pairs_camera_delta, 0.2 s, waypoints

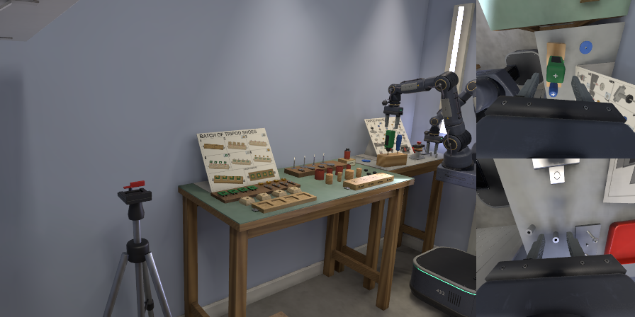R 1391 -47 2566, -2 97 23, -55 -20 81, 44. L 953 -202 2219, -3 97 22, -40 -22 89, 66. Base. Camera 548, 2 -97 -23

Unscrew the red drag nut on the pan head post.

R: position x=-5 y=-23 z=-8 rotation rx=-0.2 ry=+8.8 rz=+2.0 | L: position x=+0 y=+0 z=+0 | base forward=+0 left=+0 turn_left=+0.0
